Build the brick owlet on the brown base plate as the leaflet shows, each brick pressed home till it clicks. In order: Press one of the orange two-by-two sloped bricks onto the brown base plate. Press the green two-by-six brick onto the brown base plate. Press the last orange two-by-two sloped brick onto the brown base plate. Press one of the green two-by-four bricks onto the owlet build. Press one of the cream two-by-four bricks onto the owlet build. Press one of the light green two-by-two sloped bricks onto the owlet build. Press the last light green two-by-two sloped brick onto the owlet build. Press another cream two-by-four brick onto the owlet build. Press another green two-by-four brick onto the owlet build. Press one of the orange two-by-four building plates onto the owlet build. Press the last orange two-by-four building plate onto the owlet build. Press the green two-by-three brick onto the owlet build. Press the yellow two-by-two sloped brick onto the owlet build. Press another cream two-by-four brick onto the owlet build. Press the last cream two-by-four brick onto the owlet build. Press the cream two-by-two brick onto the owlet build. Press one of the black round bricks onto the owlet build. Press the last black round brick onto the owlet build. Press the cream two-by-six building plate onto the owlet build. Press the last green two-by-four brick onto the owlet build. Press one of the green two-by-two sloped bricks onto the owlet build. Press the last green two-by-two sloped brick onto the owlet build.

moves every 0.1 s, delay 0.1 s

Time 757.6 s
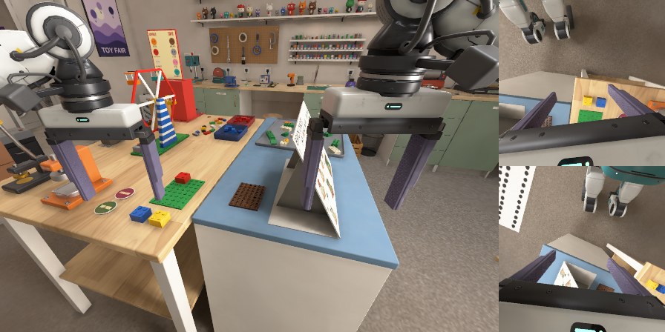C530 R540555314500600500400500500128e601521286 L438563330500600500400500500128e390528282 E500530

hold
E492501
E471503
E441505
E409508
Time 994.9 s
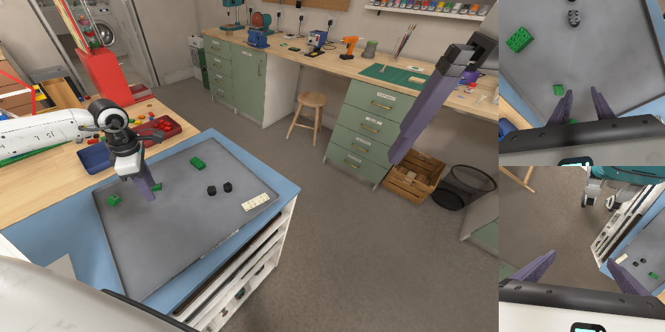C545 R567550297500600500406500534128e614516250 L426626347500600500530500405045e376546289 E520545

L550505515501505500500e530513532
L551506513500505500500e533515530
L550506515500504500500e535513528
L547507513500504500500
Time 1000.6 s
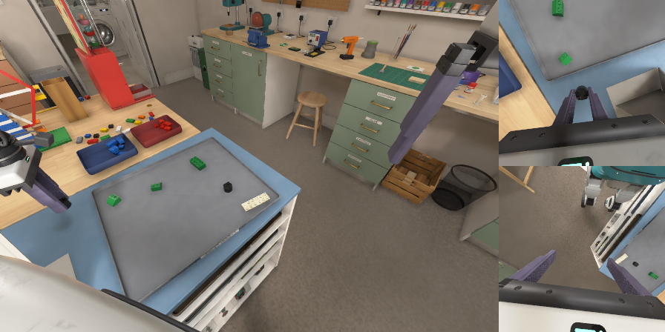C545 R567550297500600500406500534128e614516250 L371618329500600500548500412030e365529255 E520545

L460493463499495500500
L460493464499495500500
L461494464499495500500
L461493464500495500500
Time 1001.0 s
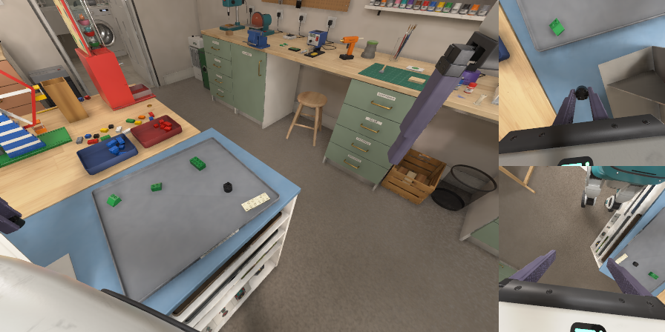C545 R567550297500600500406500534128e614516250 L351615311500600500555500416030e365523242 E520545

L460493463500495500500e504499476
L460493463500495501500
L460494463500495501500
L460495463499495500500
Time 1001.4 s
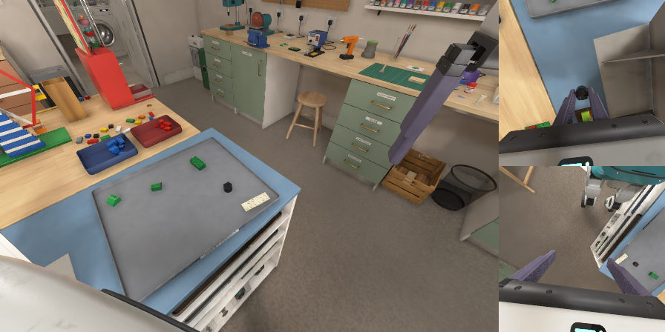C545 R567550297500600500406500534128e614516250 L333612295500600500561500421030e367522232 E520545

L461496464499495500500
L463497466500495501500
L466499469500496501500
L474503476499497501500
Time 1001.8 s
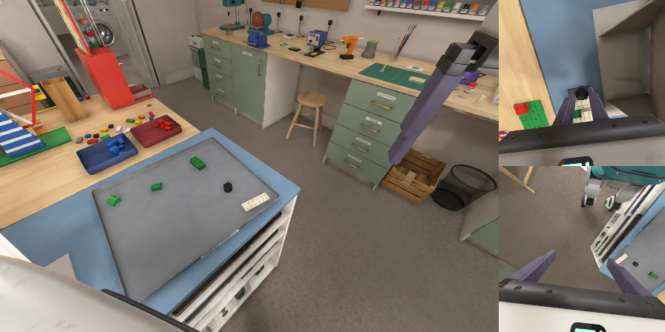C545 R567550297500600500406500534128e614516250 L316610279500600500567500426030e367523228 E520545

L483507485499498501500
L491506492
L497503497
L500501500500500500500
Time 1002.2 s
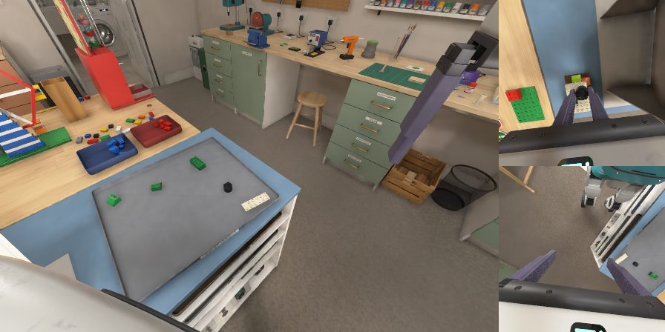C545 R567550297500600500406500534128e614516250 L308612271500600500569500428030e367525229 E520545

hold
hold
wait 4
L499503500
L499507500e498509500
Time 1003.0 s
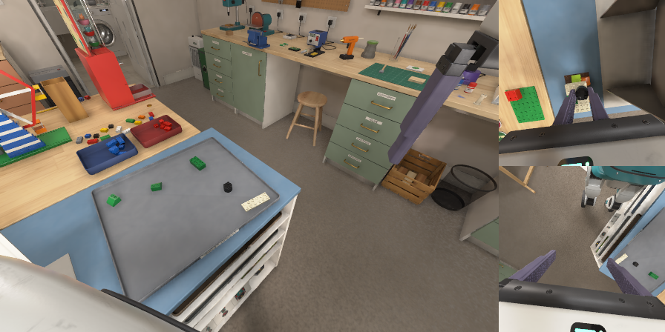C545 R567550297500600500406500534128e614516250 L308612271500600500569500428030e367526229 E520545

L499511500e499508500
L500513500e499506501
L500510500
L499506499
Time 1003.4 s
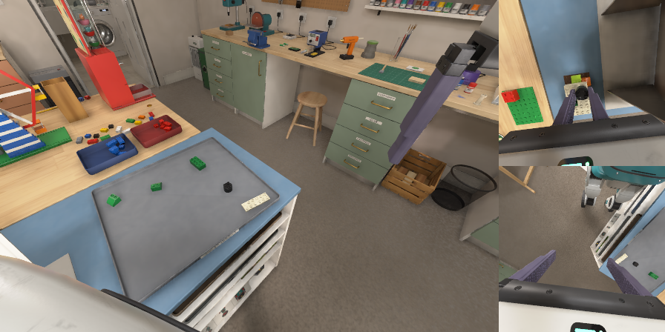C545 R567550297500600500406500534128e614516250 L307616271500600500569500428030e366529229 E520545

L499504499
L500504500
L500504500
L500505500
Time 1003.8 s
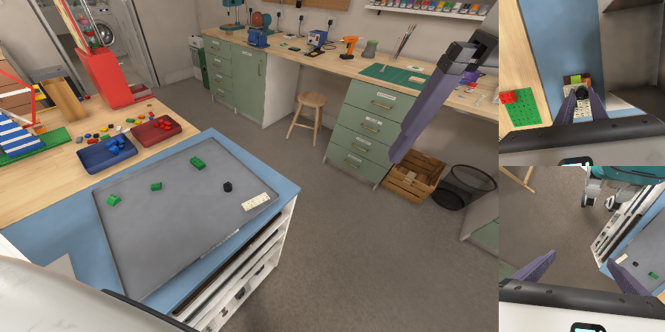C545 R567549297500600500406500534128e614516250 L307618271500600500569500428030e366530229 E520545

L500507500
L500509500
hold
hold
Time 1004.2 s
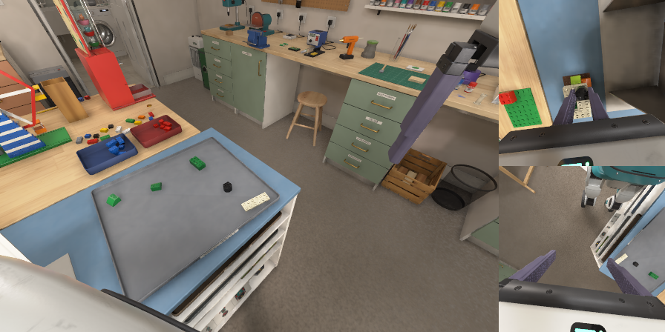C545 R567550297500600500406500534128e614516250 L307619271499600500569500428030e365530230 E520545

hold
L500503500
L500500500500500500515
L500500500500500500512
hold
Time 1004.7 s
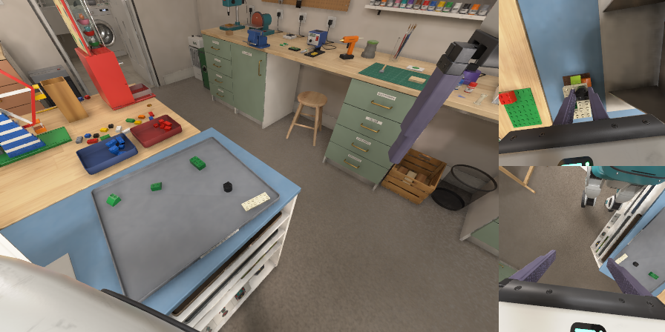C545 R567550297500600500406500534128e614516250 L307619271500600500569500428030e366530229 E520545

hold
hold
hold
L500499500
L500493500
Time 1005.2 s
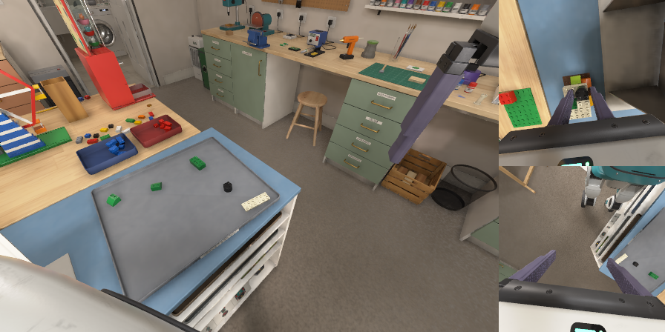C545 R567549297500600500406500534128e614516250 L307619271500600500569500428042e366530229 E520545

L501487501
L508480506500500499500
L517476514
L528485524
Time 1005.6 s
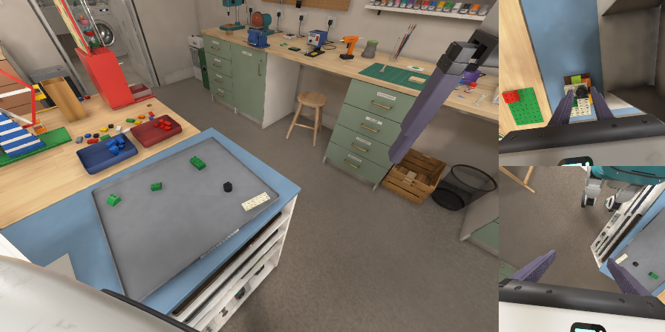C545 R567549297500600500406500534128e614516250 L308615272500600500569500428042e367527229 E520545

L537498532500501500503
L541505536e500495503
L541506536
L541506536
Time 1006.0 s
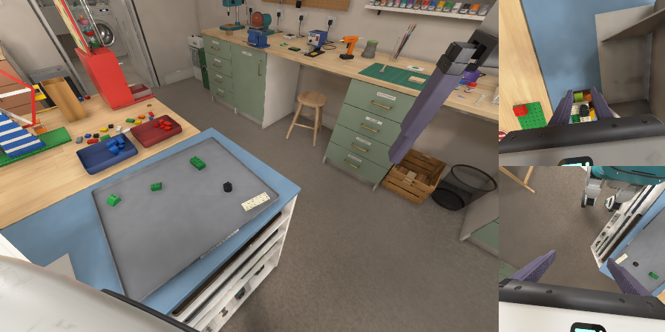C545 R567550297500600500406500534128e614516250 L321611283500600500569500427042e368521228 E520545

L541507535500501500500
L541506535
L541506535e496505519
L541506535501501499500
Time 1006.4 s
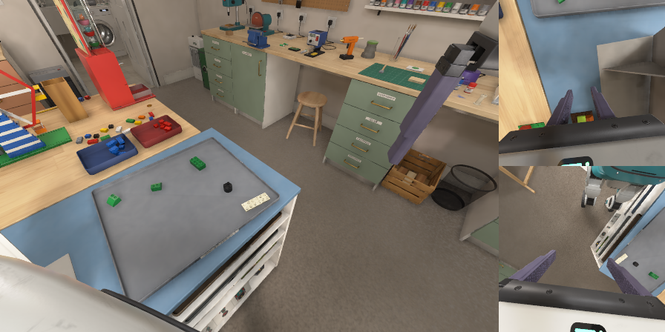C545 R567550297500600500406500534128e614516250 L342614301499600499568500427045e366520235 E520545

L541506536
L541506536
L541506536
L541506535500501500500
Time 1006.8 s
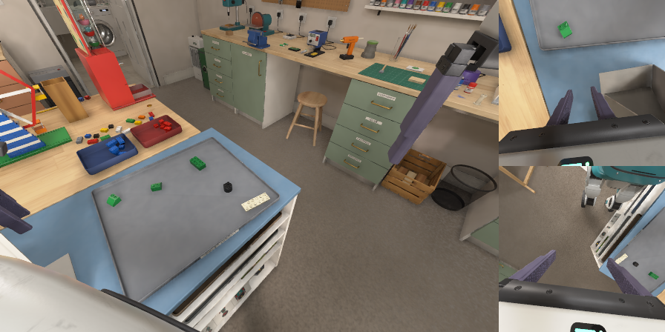C545 R567550297500600500406500534128e614516250 L358616315500600500568500426045e365523246 E520545

L541506535
L542506533
L544506531
L548506525500501499500
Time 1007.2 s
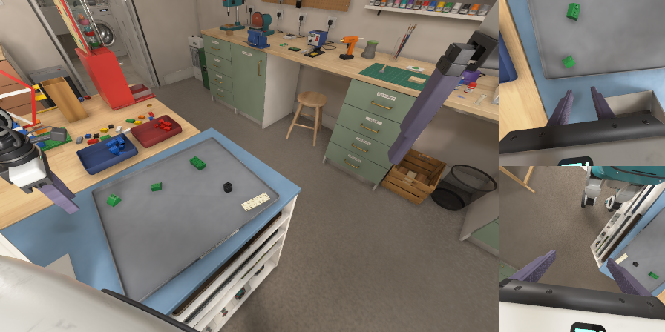C545 R567550297500600500406500534128e614516250 L378619332500600500567500426045e365530262 E520545

L550506519
L552506515501501500500
L552506514
L552506514500501500500
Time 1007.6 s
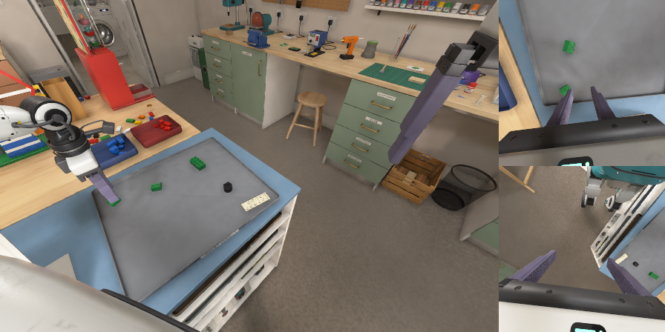C545 R567550297500600500406500534128e614516250 L400622341500600500566500425045e369538275 E520545

L552506515
L552506514e521517533
L552506514e524514533
L553505514501501500500
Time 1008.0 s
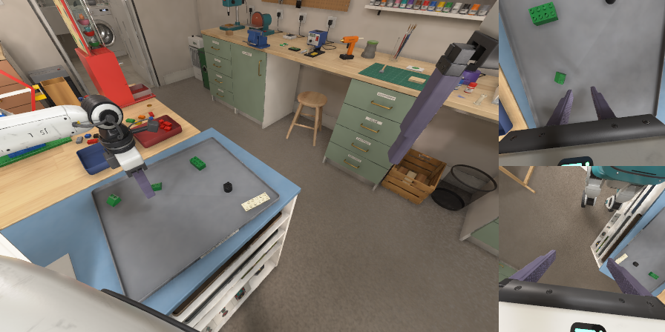C545 R567550297500600500406500534128e614516250 L423625347500600499566500424045e377547290 E520545

L553506514
L552506514500501499500
L552506514
L552506513
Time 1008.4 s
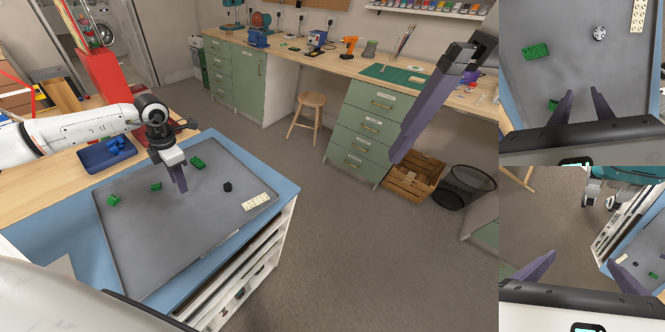C545 R567550297500600500406500534128e614516250 L447627354500600500565500424045e391553304 E520545

L552506513501501500500
L549506513
L544507512
L534508509
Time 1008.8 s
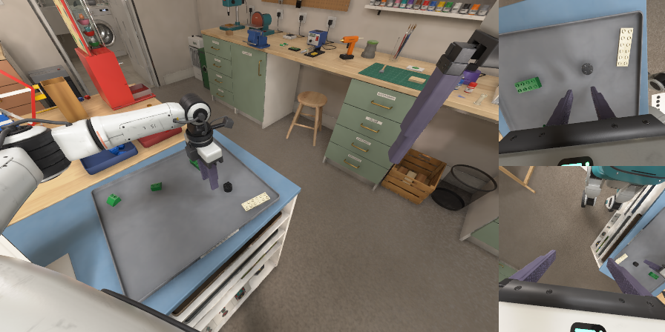C545 R567550297500600500406500534128e614516250 L469630360500600500564500423045e409558315 E520545

L522508506
L511506503
L504504501
hold
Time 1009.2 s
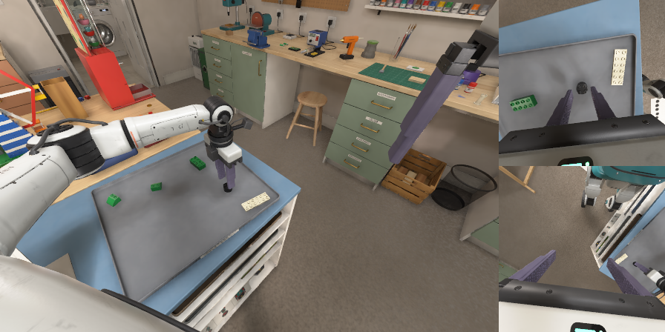C545 R567550297500600500406500534128e614516250 L480633362500600500564500423045e419560318 E520545

L500501500500501500500
hold
hold
hold
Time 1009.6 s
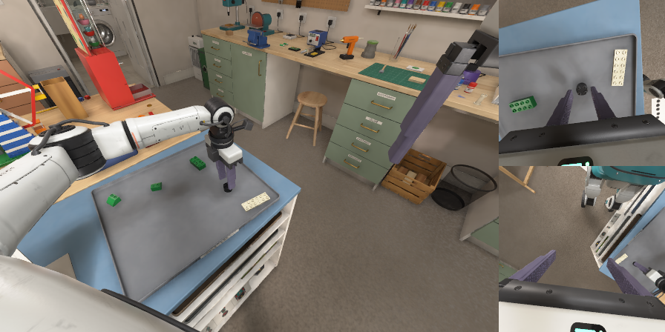C545 R567550297500600500406500534128e614516250 L480633362500600500563500423045e420561318 E520545

L500505500500501500500
L499511500500502500500
L499514499
L500513500
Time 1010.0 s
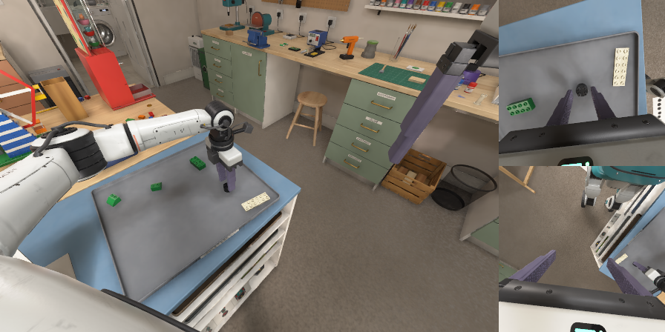C545 R567550297500600500406500534128e614516250 L480637362500600500562500421045e420561318 E520545

L501510500
L500506500
L500503500
hold
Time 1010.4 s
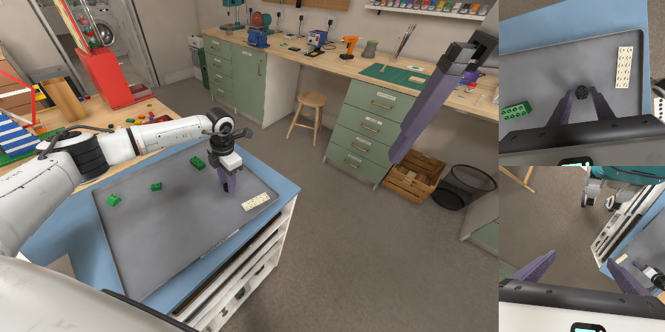C545 R567550297500600500406500534128e614516250 L480640362500600500562500421045e420563318 E520545

L500500500
L500499500500500500460
L500499500500500500460
L500500500500500500460
L500500500500500500468
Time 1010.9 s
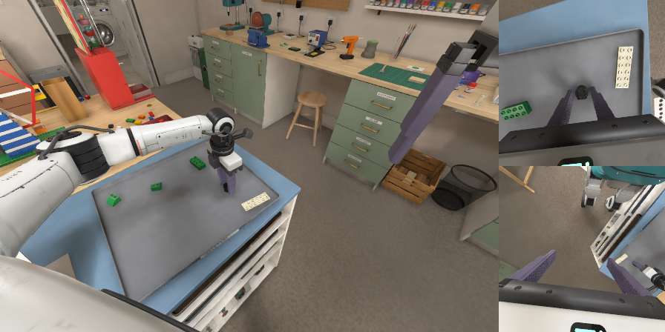C545 R567550297500600500406500534128e614516250 L480640362500600500562500421032e421563318 E520545

hold
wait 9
L500494500
L498486500
L492475498
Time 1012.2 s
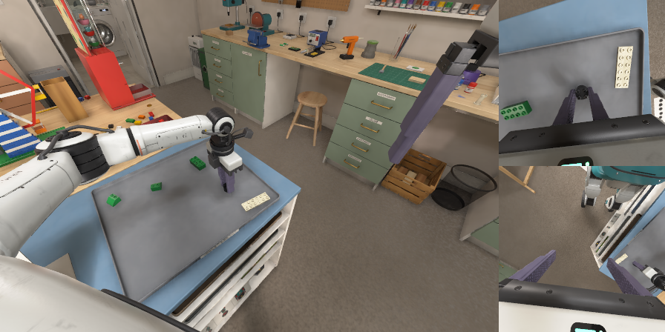C545 R567550297500600500406500534128e614516250 L480640362500600500562500421030e420563318 E520545

L482470495
L466477490
L454488485499499500500
L448493484
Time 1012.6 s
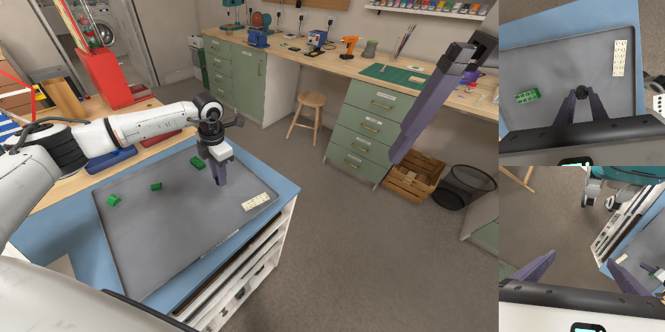C545 R567550297500600500406500534128e614516250 L472629360500600501562501421030e411558316 E520545

L447494484
L447495483499499500500
L447496483
L447495484
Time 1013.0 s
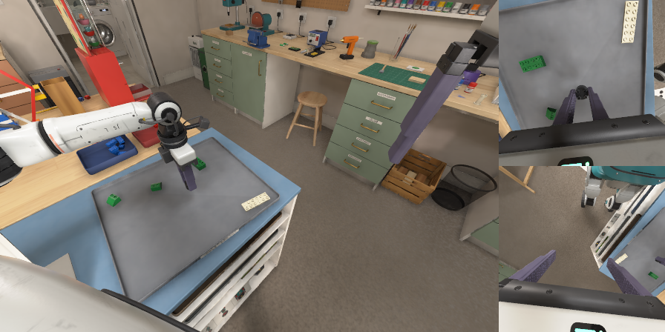C545 R567550297500600500406500534128e614516250 L449626353500600500563500422030e391554304 E520545

L447495484
L447495484500499501500
L448495484
L447495484499499500500
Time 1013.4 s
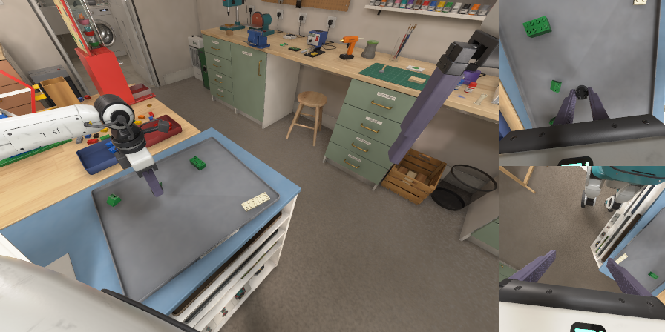C545 R567550297500600500406500534128e614516250 L425624346500600500564500423030e376546289 E520545

L447495484
L447495484500499500500
L447495484
L447495483500499501500
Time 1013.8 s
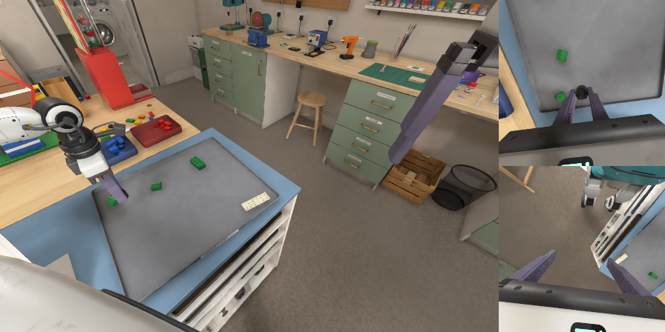C545 R567550297500600500406500534128e614516250 L402621338500600500565500424030e368537273 E520545

L448495482e494485472
L450494479499499500500e495487470
L452493475e497485470
L455494469500499501500e499483468
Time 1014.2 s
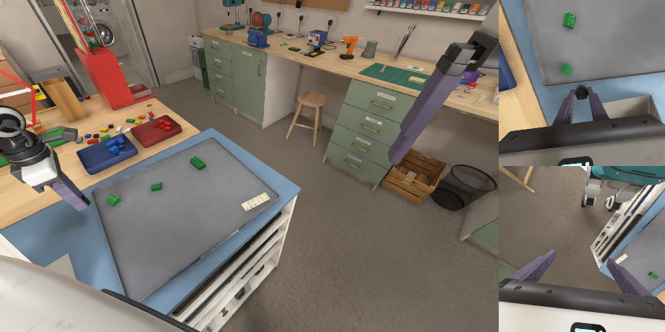C545 R567550297500600500406500534128e614516250 L379619330500600500565500424030e365529260 E520545

L457493465500499501500e500486466
L459493464
L459493464499499500500
L458493464
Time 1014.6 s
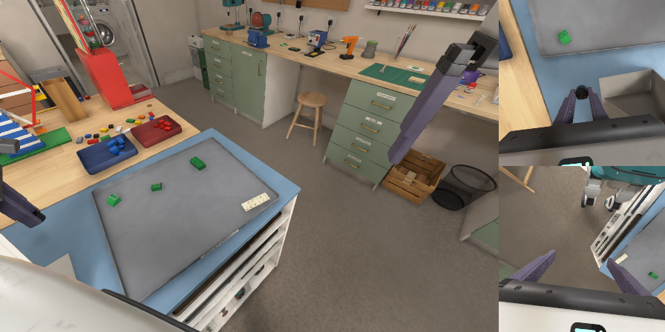C545 R567550297500600500406500534128e614516250 L362616318500600500566500425030e365523245 E520545

L458493464500499500500
L459493464500499500500e504499476
L459493464
L458494464499499501500
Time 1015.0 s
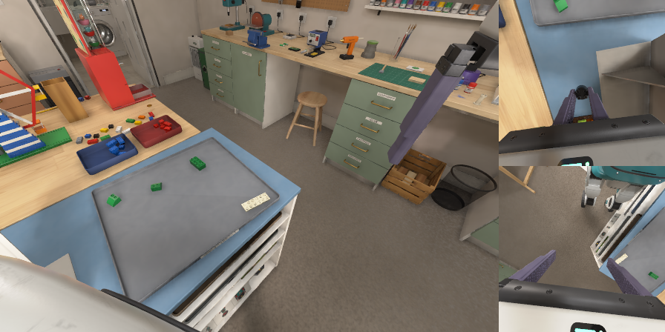C545 R567550297500600500406500534128e614516250 L341613300500600500567500426030e367520234 E520545

L458494463
L458495463500499500500
L458497464500499500500e500510492
L458498464
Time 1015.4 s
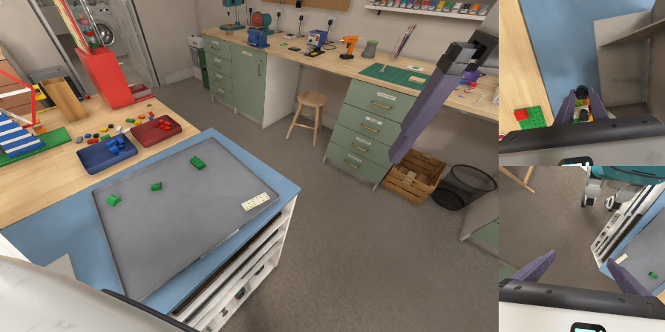C545 R567550297500600500406500534128e614516250 L323610283500600500568500427030e368521228 E520545

L459498464499499501500
L461499466
L464500470
L472503477
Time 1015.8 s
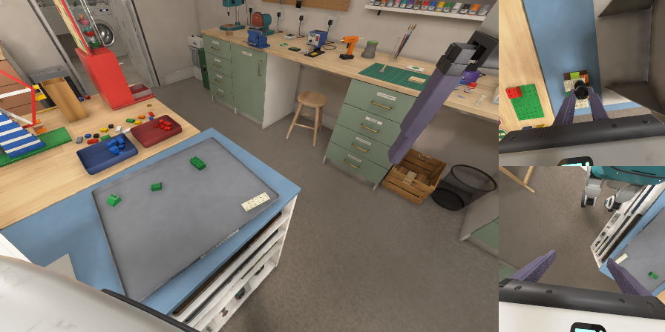C545 R567550297500600500406500534128e614516250 L305609268501600500569499428030e367526229 E520545

L481506484
L490506492500499501500
L497504498
hold
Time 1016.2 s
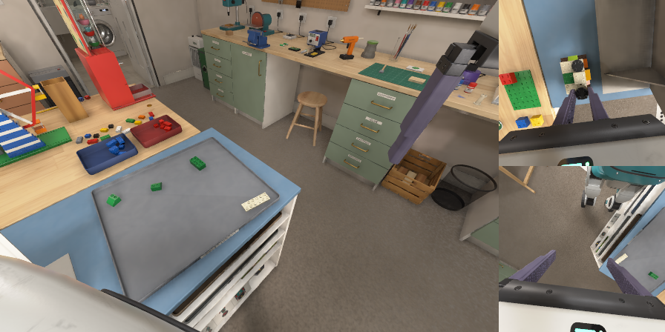C545 R567550297500600500406500534128e614516250 L296611260500600500570500428030e365531233 E520545

hold
hold
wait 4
L499503500500501500500
L498507499
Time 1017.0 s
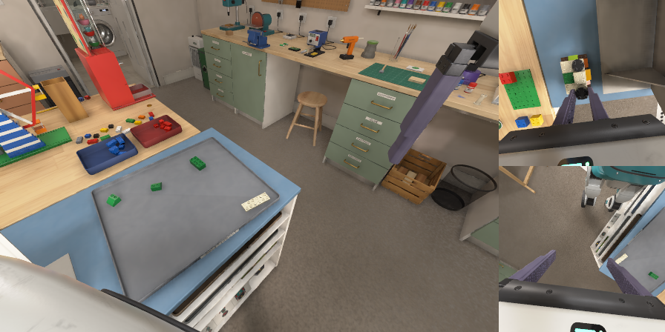C545 R567550297500600500406500534128e614516250 L296612260500600500570500428030e365531233 E520545

L499511500
L500513500
L501510500
L501506501
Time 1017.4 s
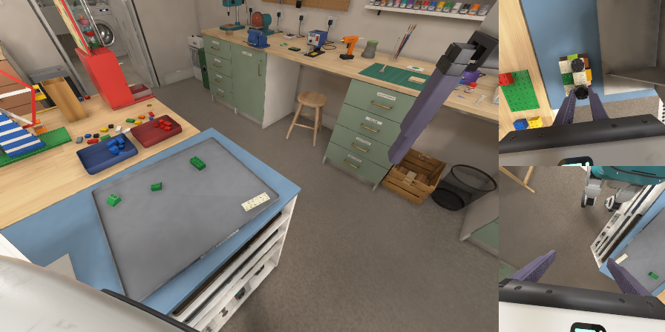C545 R567550297500600500406500534128e614516250 L295616260500600500569500428030e365534234 E520545

L500504501
L500504500
L500505500
L500505500
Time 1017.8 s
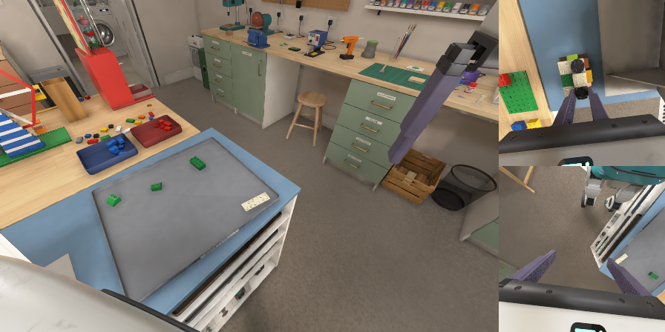C545 R567550297500600500406500534128e614516250 L296618260500600500569500428030e365535234 E520545

L500507500
L500509500
L500508500
hold
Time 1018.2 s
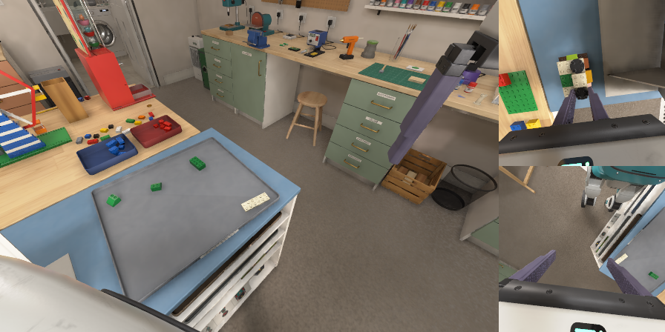C545 R567550297500600500406500534128e614516250 L295619260499600500569501428030e364536235 E520545

hold
L500503500
L500500500500500500515
L500500500500500500512
hold
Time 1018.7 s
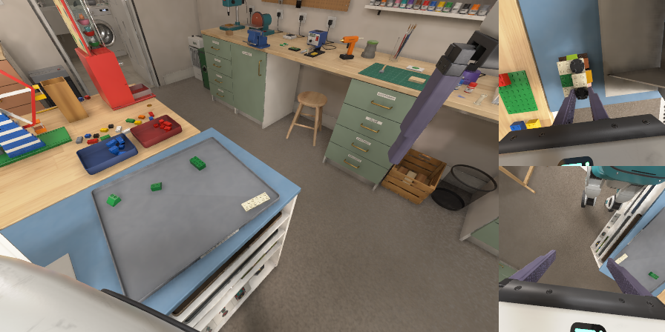C545 R567550297500600500406500534128e614516250 L296619260499600500569501428032e365535234 E520545

hold
L500498500
L500493500
L502487501
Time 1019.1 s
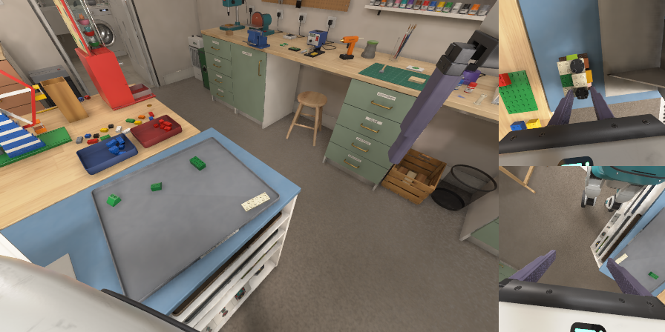C545 R567550297500600500406500534128e614516250 L296619260499600500569500428042e365535234 E520545

L508479507
L516476515500501499500
L528485525e505483487
L537498533500501500500
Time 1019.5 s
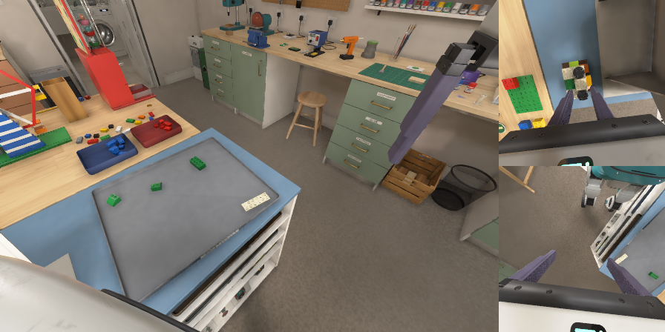C545 R567550297500600500406500534128e614516250 L301610265500600500569500427042e366529231 E520545

L540504537500502500500
L541505537500502499503
L541505537
L541506537501501499500e499496507
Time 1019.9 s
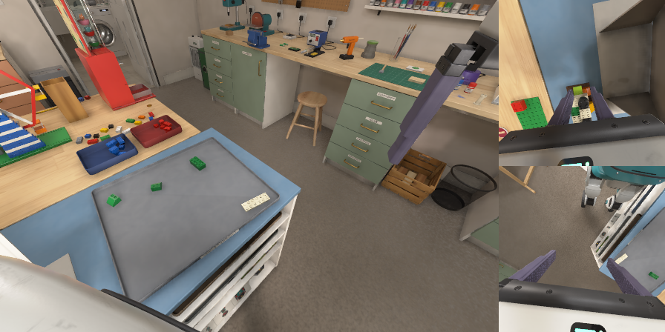C545 R567550297500600500406500534128e614516250 L318611281500600499567500426042e367523228 E520545

L541505538501502499500e498499509
L541505537500502500503e497499514
L541506537500501500495e497499517
L541506537500501499500e497501519
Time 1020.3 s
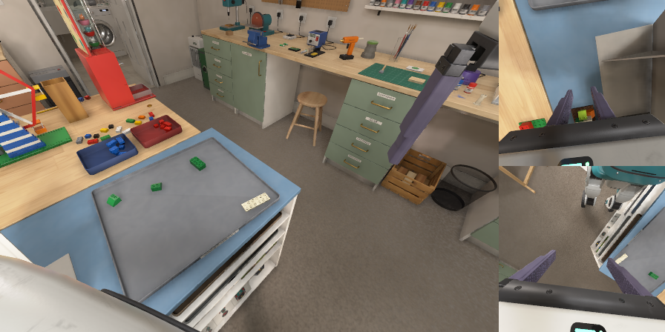C545 R567550297500600500406500534128e614516250 L337614297499600499565500424045e367521232 E520545

L540505537500502499500e496505523
L540505537
L541505537501501500500
L541505537501502500500
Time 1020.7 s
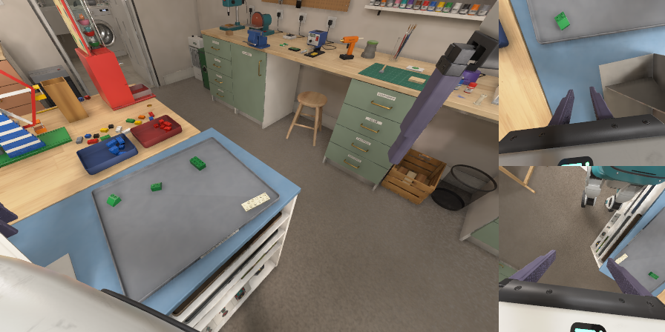C545 R567550297500600500406500534128e614516250 L355616314500600499564500423040e365522243 E520545

L541505537
L540505537500501499500
L541505537500502499500
L542505536
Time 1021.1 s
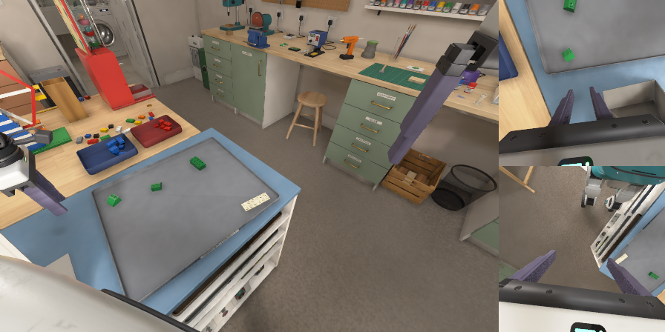C545 R567550297500600500406500534128e614516250 L373618330500600500562499422040e365527257 E520545

L545506529501501500500
L549506520501502500500
L553505512
L555505506500501500500
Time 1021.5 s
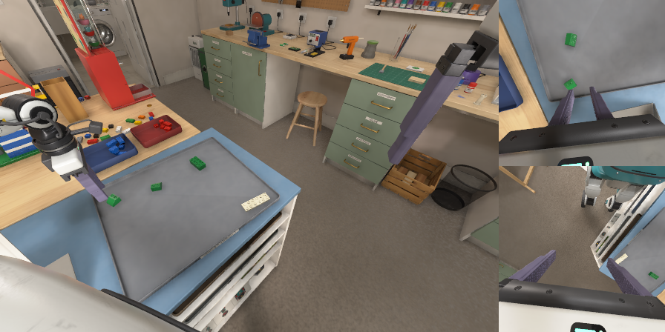C545 R567550297500600500406500534128e614516250 L393621341500600500560500420040e367535271 E520545

L555505503500502500500
L555505504
L555505503500501500500
L555505503500502500500e519516530
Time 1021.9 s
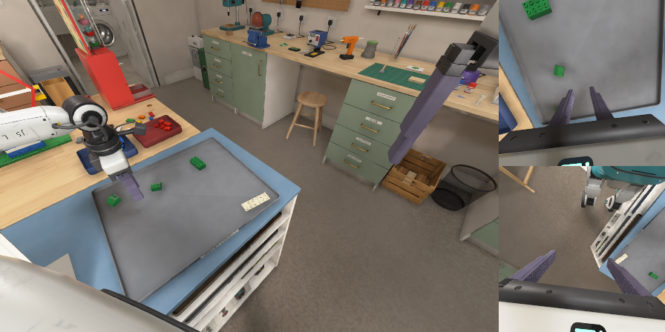C545 R567550297500600500406500534128e614516250 L418623343500600500559500419040e372543283 E520545

L555505504e522513531
L554505504500501499500e526516531
L555505503500502499500e529517530
L555505503
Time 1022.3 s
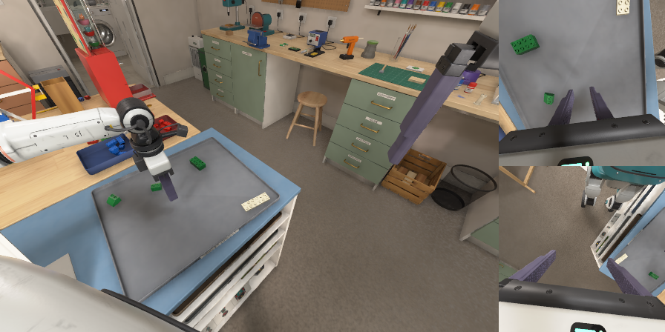C545 R567550297500600500406500534128e614516250 L442625345500600500557500418040e382550296 E520545

L555505503500501500500
L555505504500501500500
L554505504500502500500
L554505503
